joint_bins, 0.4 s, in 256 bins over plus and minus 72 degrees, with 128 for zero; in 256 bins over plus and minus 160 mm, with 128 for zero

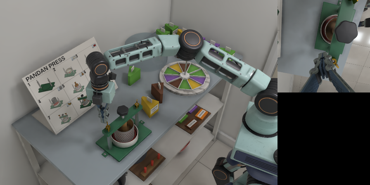R joints 6 70 77 61 -66 89 -50, 610 256 1030, 0 0 -100, -97 -22 0, 0. Torso joints 408. Base. Camera 125 907 1941, 32 -65 -69, -89 -45 0

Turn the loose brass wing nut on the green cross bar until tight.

138 124 132 152 129 123 139 1 128 128 128 128
